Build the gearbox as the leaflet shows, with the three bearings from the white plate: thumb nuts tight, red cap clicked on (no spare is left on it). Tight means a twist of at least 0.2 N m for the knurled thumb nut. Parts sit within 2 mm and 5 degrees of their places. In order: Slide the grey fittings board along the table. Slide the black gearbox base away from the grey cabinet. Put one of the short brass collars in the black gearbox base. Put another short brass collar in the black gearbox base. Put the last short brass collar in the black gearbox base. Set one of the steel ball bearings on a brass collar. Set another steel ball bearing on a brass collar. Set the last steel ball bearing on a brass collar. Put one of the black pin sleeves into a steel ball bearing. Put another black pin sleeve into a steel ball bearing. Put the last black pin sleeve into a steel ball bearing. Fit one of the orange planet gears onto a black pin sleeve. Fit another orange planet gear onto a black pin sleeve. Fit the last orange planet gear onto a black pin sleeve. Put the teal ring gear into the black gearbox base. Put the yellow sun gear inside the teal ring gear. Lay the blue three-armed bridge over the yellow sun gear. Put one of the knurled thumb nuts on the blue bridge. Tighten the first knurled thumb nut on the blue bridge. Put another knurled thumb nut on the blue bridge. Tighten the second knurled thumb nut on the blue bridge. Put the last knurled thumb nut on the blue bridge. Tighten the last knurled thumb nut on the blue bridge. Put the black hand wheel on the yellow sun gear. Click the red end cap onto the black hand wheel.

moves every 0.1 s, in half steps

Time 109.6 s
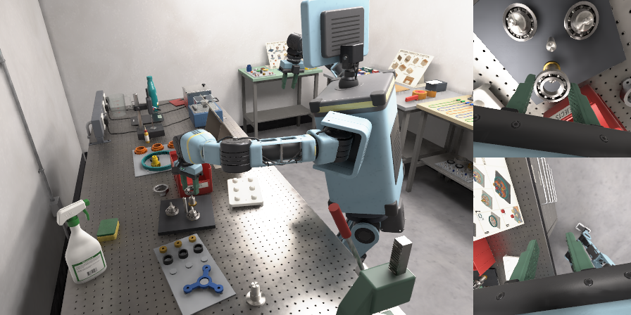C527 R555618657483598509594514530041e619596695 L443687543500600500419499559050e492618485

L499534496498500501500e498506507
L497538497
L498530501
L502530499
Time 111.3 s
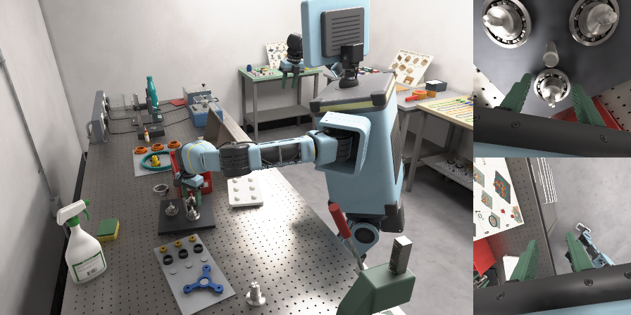C527 R555618657483598509594514530041e619596695 L443700543499600500419500559059e491623487

hold
hold
L499482496
L501456491
L505432473500498500500
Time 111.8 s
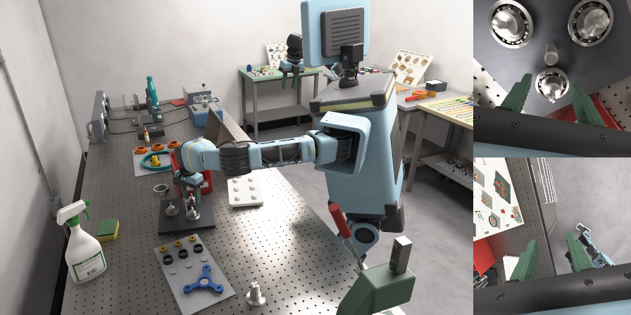C527 R555618657483598509594514530041e619596695 L443696542499600500419500559059e492621485

L509422452500496500503
L512426432500494500500
L514440419499494498500
L517468409499494498500
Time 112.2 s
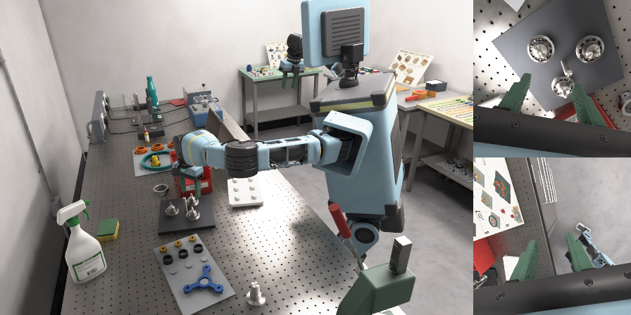C527 R555618657483598509594514530041e619596695 L445680528499600500417500556062e497615472

L517498403
L517522398500496500500
L518532400500494500500
L517538405499494498500e543510442
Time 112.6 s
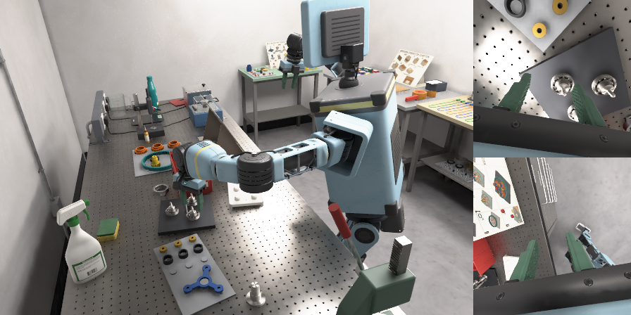C527 R555618657483598509594514530041e619596695 L449683507499600500415499553062e506618455

L517540405499494498500
L517538405500494500500
L517538405500496500500
L513530423500496500500
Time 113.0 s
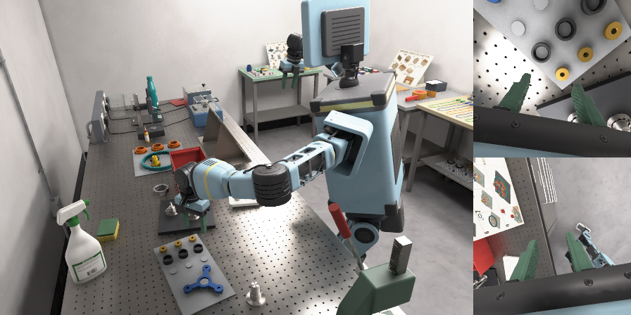C527 R555618657483598509594514530041e619596695 L453692486500600500413500550062e516621444

L509522446
L505510471
hold
L500500500
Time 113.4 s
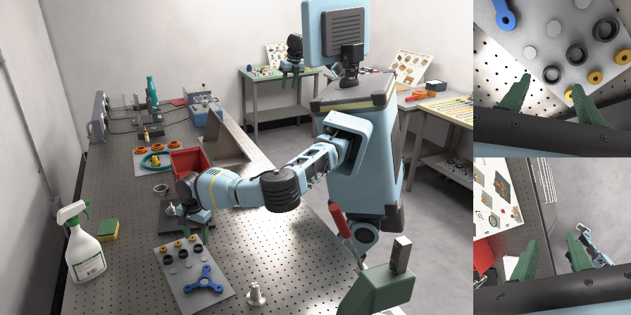C527 R555618657483598509594514530041e619596695 L455695478500600500413500549062e520622441

hold
L500502500500500500488
L500514500
L500530500
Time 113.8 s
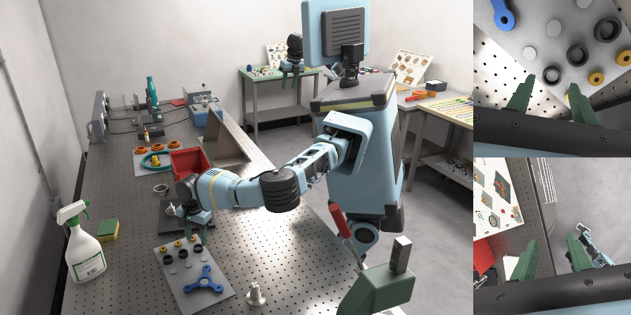C527 R555618657483598509594514530041e619596695 L455697478500600500413500549050e520622441

L500538500
L501536502
L501530502
L500524500
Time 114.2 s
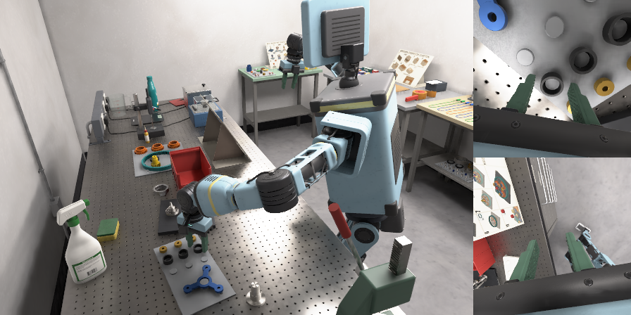C527 R555618657483598509594514530041e619596695 L455704478500600500413500549050e518624442

L500516500
hold
L500502500
L500500500500500500473
hold
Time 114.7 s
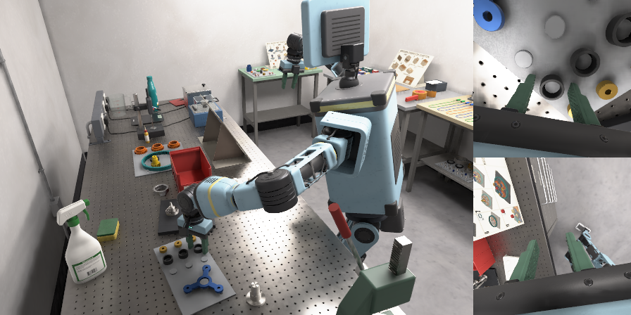C527 R555618657483598509594514530041e619596695 L455706478500600500413500549050e518624443

L500500500
hold
L500498500
L499480503
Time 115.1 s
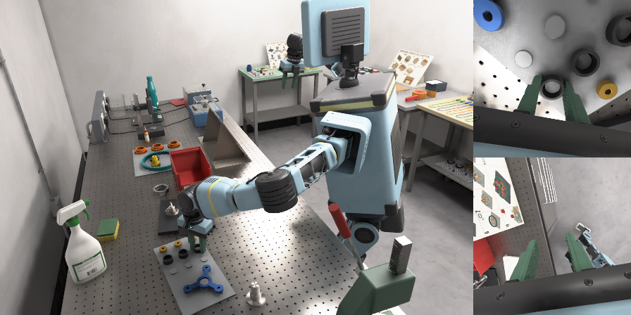C527 R555618657483598509594514530041e619596695 L455705478500600500413500549033e518624443

L494458508
L481450530
L466454559
L453464578e442478559
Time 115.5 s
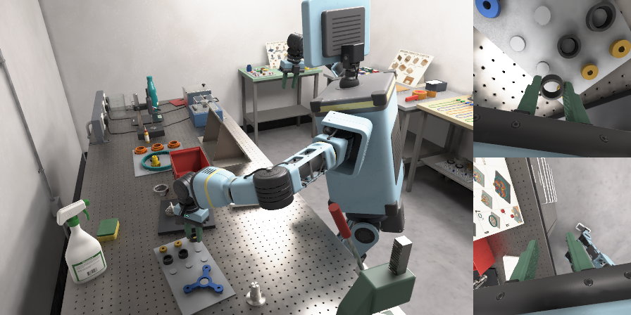C527 R555618656483598509594514530041e619596695 L451696485500600500413500548033e514622446

L450472586e439480568
L450474586
L452476585
L449472584
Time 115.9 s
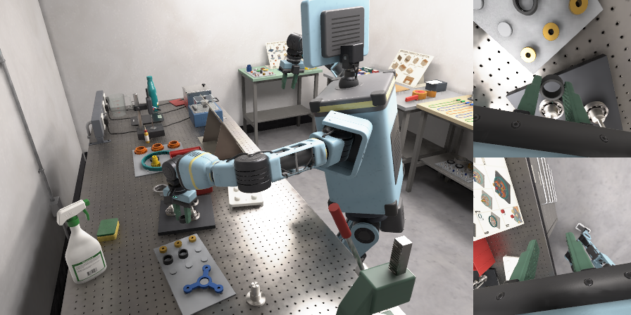C527 R555618657483598509594514530041e619596695 L439690504500600500413500548033e502619461

L451474583
L452480585500500500500
L453492582
L460502567
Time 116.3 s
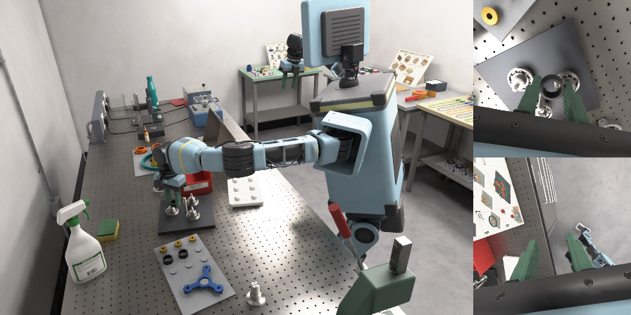C527 R555618657483598509594514530041e619596695 L429686522501600500413501548033e493618482

L472506546
L485504524
hold
hold
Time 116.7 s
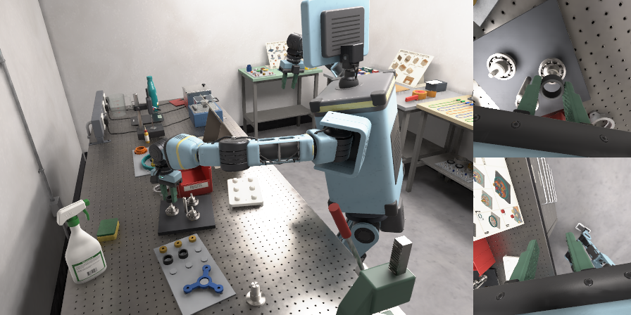C527 R555618657483598509594514530041e619596695 L425687529500600500413500549033e491620491

hold
L498518501
L498534501501500502500
L500540500
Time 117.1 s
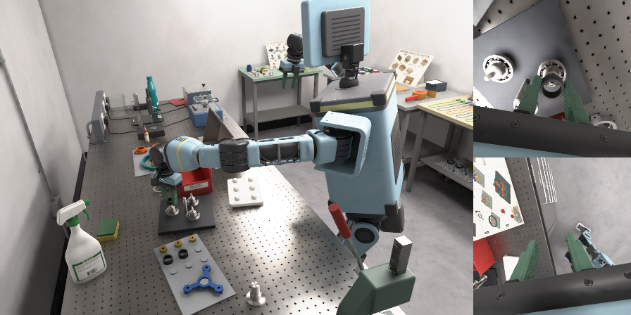C527 R555618657483598509594514530041e619596695 L424690529499600500413500549033e490622491

L499532498
L500530500
L500526500
L500518500
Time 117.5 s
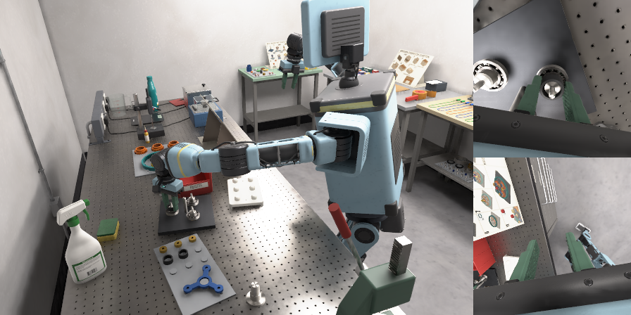C527 R555618657483598509594514530041e619596695 L424697528499600500413499548033e490625491

hold
hold
L500500500500500500510
L500500500500500500509
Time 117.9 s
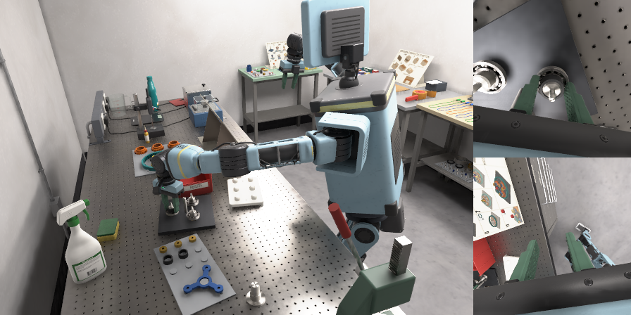C527 R555618657483598509594514530041e619596695 L424698528499600500413499548042e490625492

hold
hold
L499494498
L499472498
L502448493e503466484
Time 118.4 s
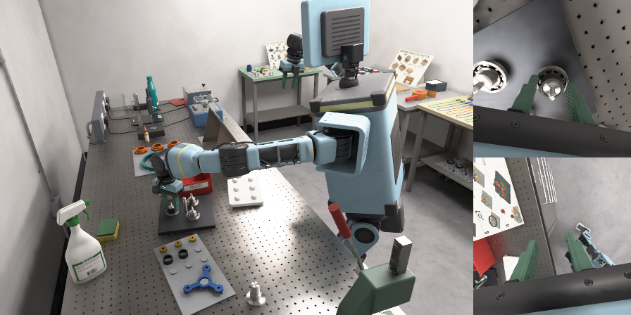C527 R555618657483598509594514530041e619596695 L424695528499600500413499549042e490624491

L511438466
L522442437500500500521
L527470414
L528504405
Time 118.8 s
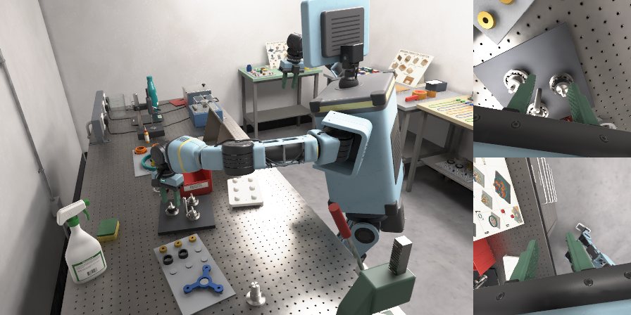C527 R555618657483598509594514530041e619596695 L428684516498600500413498548056e494617477

L529524403499500498500
L530526405
L531524402
L532522399
